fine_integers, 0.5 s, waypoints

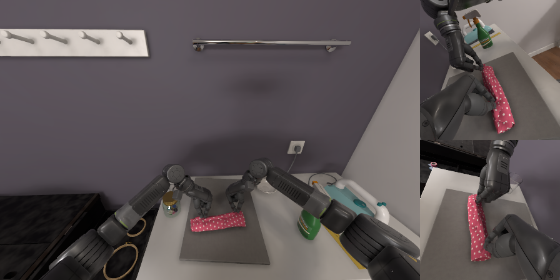R 499 -88 295, -26 -10 -96, 43 88 -20, 0, tips 15 38 125, 17 50 125, 7 45 62, -10 43 56, -22 42 51. L 473 45 289, -19 -4 -98, -21 98 0, 0, tips 14 -40 125, 17 -53 126, 7 -45 63, -10 -43 56, -22 -42 51. Base. Camera 95 3 821, 89 4 -45, 4 -100 0
49947,-8820,29482,-6773,-28190,2277,0,1490,3835,12472,1688,5034,12530,654,4491,6244,-1009,4259,5586,-2196,4208,5081,47255,4541,28873,3092,-29277,261,0,1445,-3974,12542,1654,-5265,12593,661,-4486,6264,-972,-4343,5560,-2196,-4155,5106,0,0,0

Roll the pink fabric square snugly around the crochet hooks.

51250,-8720,28689,-7018,-27483,2129,3,1693,5421,11923,1977,3444,11831,654,4493,6234,-1020,4282,5563,-2152,4186,5121,48338,4649,28288,2802,-28668,374,0,1634,-5815,11867,1908,-3548,11940,661,-4407,6322,-982,-4367,5540,-2128,-4074,5185,8,-3,0
